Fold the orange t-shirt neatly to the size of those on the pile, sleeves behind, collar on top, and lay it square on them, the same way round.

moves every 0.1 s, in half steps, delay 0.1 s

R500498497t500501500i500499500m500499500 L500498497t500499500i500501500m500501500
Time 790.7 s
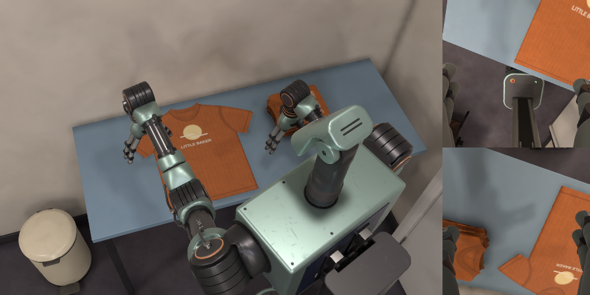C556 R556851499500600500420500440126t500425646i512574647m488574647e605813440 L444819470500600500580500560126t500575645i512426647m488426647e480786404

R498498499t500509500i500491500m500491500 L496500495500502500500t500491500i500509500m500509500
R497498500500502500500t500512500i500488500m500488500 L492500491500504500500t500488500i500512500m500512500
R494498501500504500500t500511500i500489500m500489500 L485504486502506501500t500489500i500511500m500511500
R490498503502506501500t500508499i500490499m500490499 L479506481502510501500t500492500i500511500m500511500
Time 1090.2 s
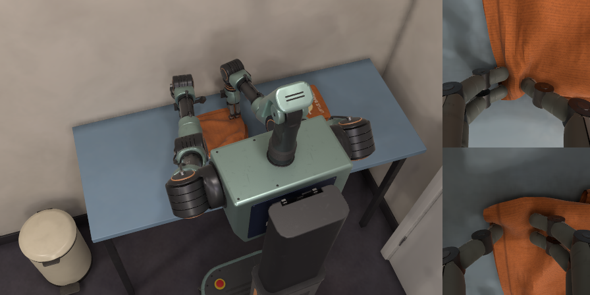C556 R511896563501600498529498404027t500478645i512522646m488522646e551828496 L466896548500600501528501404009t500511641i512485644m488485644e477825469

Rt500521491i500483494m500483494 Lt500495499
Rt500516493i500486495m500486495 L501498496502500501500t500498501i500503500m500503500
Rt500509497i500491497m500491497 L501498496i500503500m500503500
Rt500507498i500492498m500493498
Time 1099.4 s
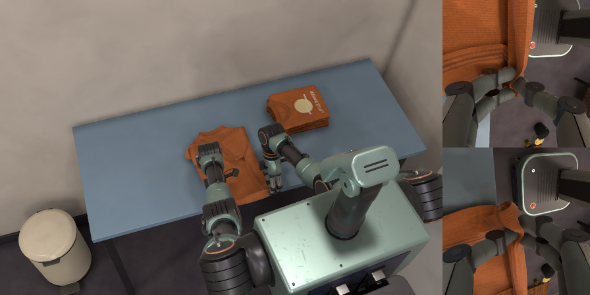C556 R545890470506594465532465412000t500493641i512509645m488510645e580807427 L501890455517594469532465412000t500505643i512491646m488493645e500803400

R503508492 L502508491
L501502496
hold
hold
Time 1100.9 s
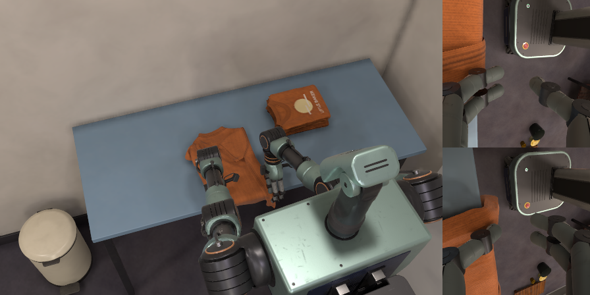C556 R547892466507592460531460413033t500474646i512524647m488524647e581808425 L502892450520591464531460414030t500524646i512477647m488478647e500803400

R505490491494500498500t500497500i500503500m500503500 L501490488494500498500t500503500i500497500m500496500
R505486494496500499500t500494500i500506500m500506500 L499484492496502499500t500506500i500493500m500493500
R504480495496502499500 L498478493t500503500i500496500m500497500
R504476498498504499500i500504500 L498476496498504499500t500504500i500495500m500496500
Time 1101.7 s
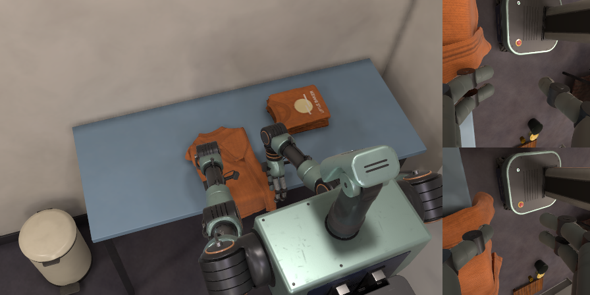C556 R548886465508590457527456414052t500465646i512534647m488534647e581809424 L501886449520590460525456414051t500535646i512466647m488467647e501804398

R496462522509514495500 L486462522511514496500
R495460526511516496500 L483460525514516495500
R496460528511516496500 L482460526514516495500
R499472517507510498500 L489472517510510497500
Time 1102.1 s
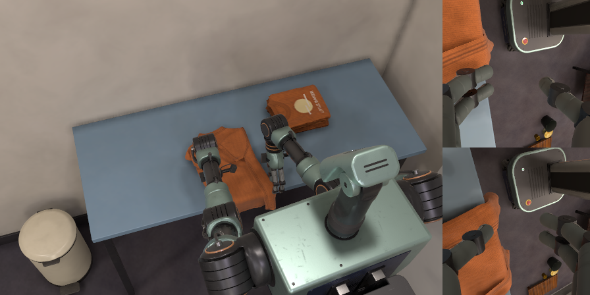C556 R547878471506592462516461409052t500465646i512534647m488534647e581809424 L498878454519592465515462409052t500535646i512466647m488466647e501805398

L498488506503504500500
hold
hold
L501498496
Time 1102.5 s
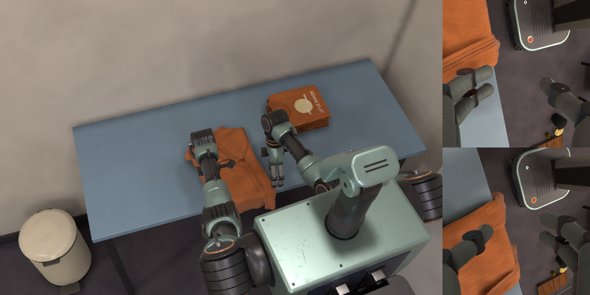C556 R546875473506593464512464407052t500465646i512534647m488534647e581809424 L496875457518593468510466407052t500535646i512466647m488466647e500804398

hold
hold
hold
hold
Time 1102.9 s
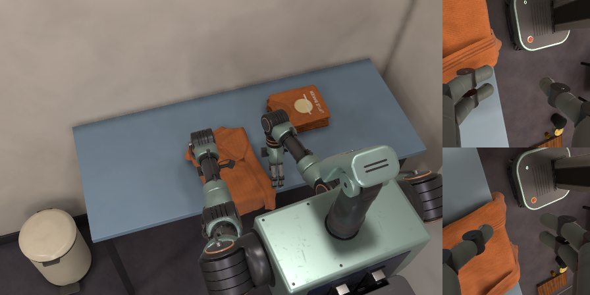C556 R546875473506593464512464408052t500465646i512534647m488534647e581809424 L496875457518593468510466407052t500535646i512466647m488466647e500805398

hold
hold
hold
hold
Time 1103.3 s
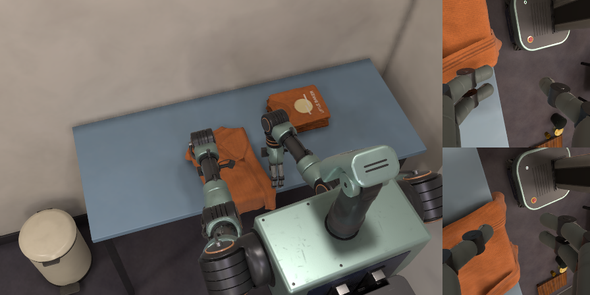C556 R546875473506593464512464408052t500465646i512534647m488534647e581809424 L496875457518593468510466407052t500535646i512466647m488466647e500805398

hold
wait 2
R500496500501502498500 L500496500501502498500
R499482507504512495500 L497482508504512498500
R498468516508524493500 L492468517510522497500
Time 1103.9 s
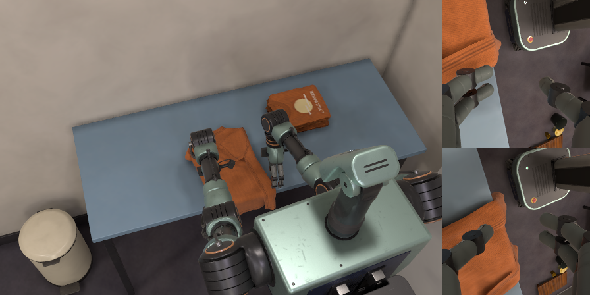C556 R546875473506593464511464407052t500465646i512534647m488534647e581809424 L496875457518593468510466406052t500535646i512466647m488466647e500804398

R497460523509530492500 L491460521512528494500
R498462522509530492500 L491462518512530494500
R497462523509530492500 L491462518511530496500
R498464522508530493500 L491464521511530496500
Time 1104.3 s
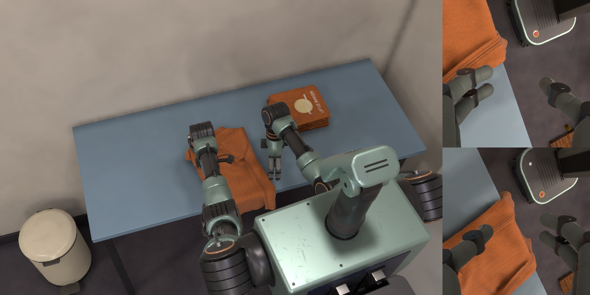C556 R546868478504595469491470405052t500465646i512534647m488534647e580808425 L494868461516595472491473404052t500535646i512466647m488466647e501804399

R498464522508528493500 L491464521511530496500
R498466522509528492500 L491464521511530499500
R496466522508530493500 L491466518511528499500
R496466522509530495500 L491466518511530496500
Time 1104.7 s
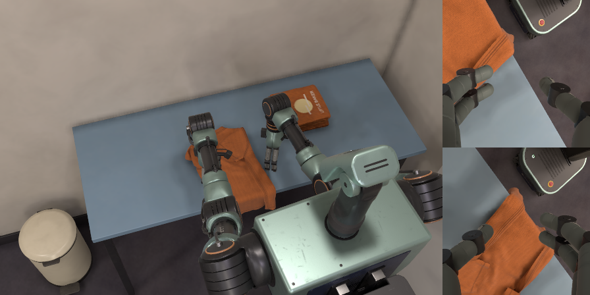C556 R545861483504597474469477408052t500465646i512534647m488534647e579806427 L492861466512597477469481407052t500535646i512466647m488466647e501802401

R497468520509530495500 L491468518510530497500
R495468519509530495500 L491468521511530499500
R495470519509530495500 L492470519511530499500
R494470521508530496500 L491470518510530500500
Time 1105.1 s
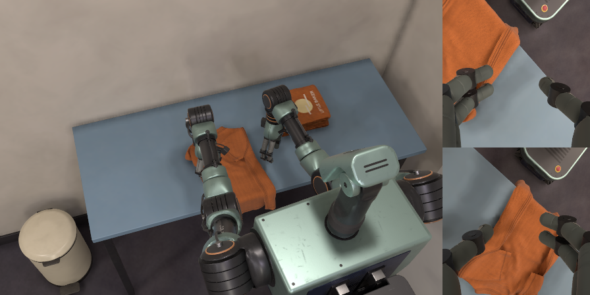C556 R544854488502598480449484416052t500465646i512534647m488534647e579804429 L490855471509598482449489414052t500535646i512466647m488466647e501800403

R494472521508530496500 L491472518510530500500
R495472519508530496500 L491472518508530499500
R494472518510530497500 L491472518510530500500
R494472518510528497500 L491474518510530500500
